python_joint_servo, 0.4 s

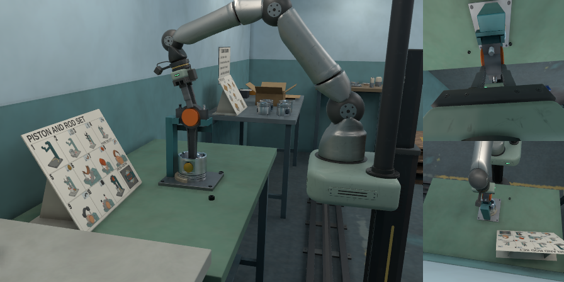R joints -7 32 -8 80 4 86 -2, 553 12 1065, -30 1 -95, 0 -100 -1, 34. Torso joints 522. Camera 128 1315 1269, 25 -94 -24, -96 -26 1
arm.servo_j([-0.116, 0.559, -0.148, 1.394, 0.077, 1.504, -0.042])
arm.gripper.move(0.034)
torso.move(0.522)

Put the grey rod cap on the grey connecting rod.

arm.servo_j([-0.116, 0.561, -0.148, 1.394, 0.078, 1.503, -0.042])
arm.gripper.move(0.050)
